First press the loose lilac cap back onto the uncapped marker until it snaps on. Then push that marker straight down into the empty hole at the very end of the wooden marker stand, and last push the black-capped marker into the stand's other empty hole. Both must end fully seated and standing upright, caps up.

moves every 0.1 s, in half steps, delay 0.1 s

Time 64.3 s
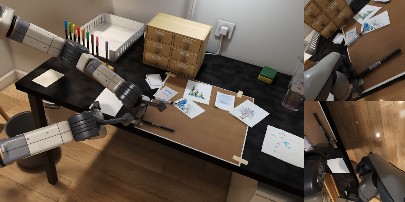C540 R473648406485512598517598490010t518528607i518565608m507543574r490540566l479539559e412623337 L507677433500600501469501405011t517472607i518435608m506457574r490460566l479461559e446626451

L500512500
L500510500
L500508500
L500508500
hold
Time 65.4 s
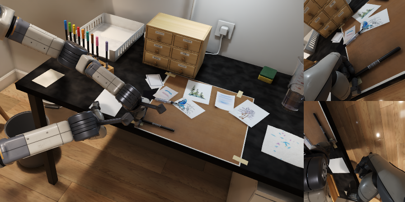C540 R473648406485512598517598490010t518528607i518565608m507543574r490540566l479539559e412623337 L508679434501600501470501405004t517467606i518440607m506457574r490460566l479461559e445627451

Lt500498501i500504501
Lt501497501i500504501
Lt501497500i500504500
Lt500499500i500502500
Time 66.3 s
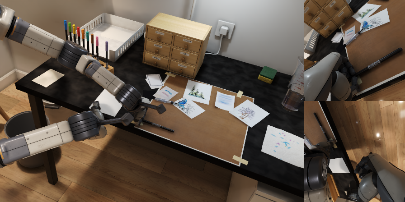C540 R473648406485512598517598490010t518528607i518565608m507543574r490540566l479539559e412623337 L508679434501600501470502405000t518464605i519445606m506457572r490460564l479461557e445627451

Lm500500497r500500497l501500498
Lm500500497r500500497l500500498
Lm500500497r500500497l500500498
L498502498
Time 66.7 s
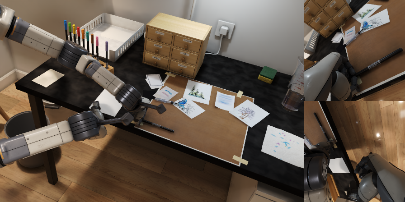C540 R473648406485512598517598490010t518528607i518565608m507543574r490540566l479539559e412623337 L508679434501600501470502405000t517464605i519446607m507456568r490460560l479461555e445627451

L498492498t501495498i501505498m500500497r500499497l500499498
L498478500
L500464500
L500458500t501494498m500499498r499499499l500499499
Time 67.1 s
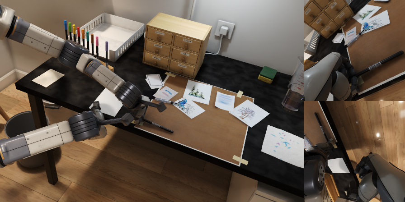C540 R473648406485512598517598490010t518528607i518565608m507543574r490540566l479539559e412623337 L507676434501600501469501405000t517464605i519446607m507456565r490460557l479460552e445627451

L500454500
L500462500500508500500e506482517
L500482500500524500500r500498499l500499499
L500498502500540500500
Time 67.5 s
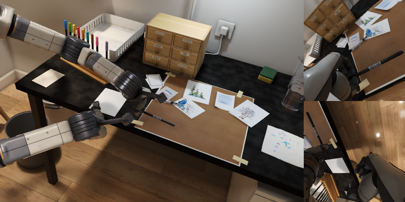C540 R473648406485512598517598490010t518528607i518565608m507543574r490540566l479539559e412623337 L507667433501600501465502406000t517463606i519446607m507455563r490459557l478459552e447623453

L500502500500552502500
L500500500498564502500
L500500500498574500500
L500500500498578500500
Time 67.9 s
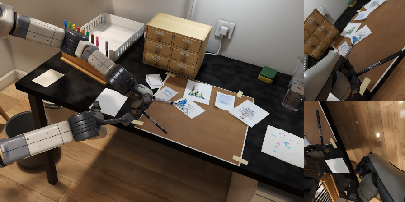C540 R473648406485512598517598490010t518528607i518565608m507543574r490540566l479539559e412623337 L507667434500600500429501430000t517463606i519446607m507455563r490457556l478458551e444623464

L498500500500578500500e472474567
L498500500500578500500
L500500500498578500500
L500500500498578500500
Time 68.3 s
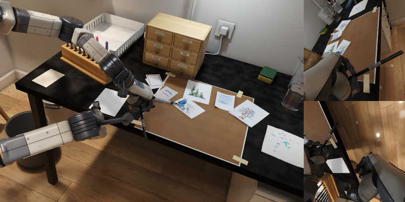C540 R473648406485512598517598490010t518528607i518565608m507543574r490540566l479539559e412623337 L507668433501600501402501482000t517463606i519446607m507455563r490457556l478458551e437618479

L500500500498578500500
L500500500498576500500
L502500500500572500500
L502498500500570500500
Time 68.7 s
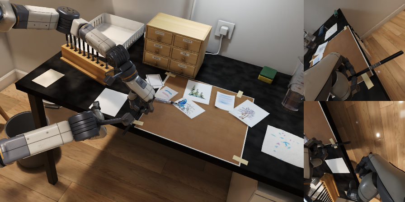C540 R473648406485512598517598490010t518528607i518565608m507543574r490540566l479539559e412623337 L507668433500600500408501539000t517463606i519446607m507455563r490457556l478458551e433613486

L502498500498566500500
L496496497496560497500
L485490494491540493500
L475482490484524487500
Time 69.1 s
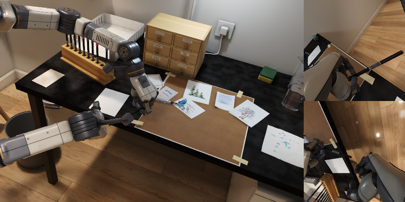C540 R473648406485512598517598490010t518528607i518565608m507543574r490540566l479539559e412623337 L507667433501600497434503575000t517463606i519446607m507455563r490457556l478458551e434613485

L468476487478518485500
L464472484476520484500
L464472482476520484500
L466472483474520484500
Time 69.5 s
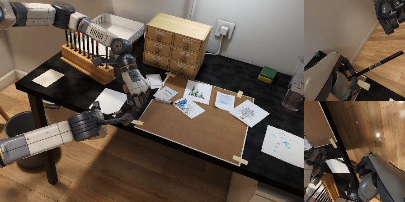C540 R473648406485512598517598490010t518528607i518565608m507543574r490540566l479539559e412623337 L500661430512597481448523582000t517463606i519446607m507455563r490457556l478458551e428611491

L466474485474520484500
L466474485476520484500
L466472485476520484500
L466472485474520484500
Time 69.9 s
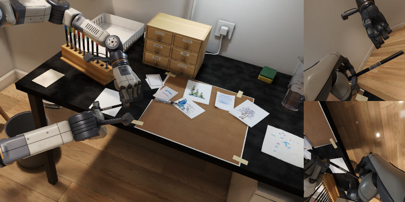C540 R473648406485512598517598490010t518528607i518565608m507543574r490540566l479539559e412623337 L493655425519590461465543583000t517463606i519446607m507455563r490457556l478458551e422609496

L468472485474520484500
L468474481474520482500e484526502
L475478476476520482500e483548493
L484484475476518484500e491564480
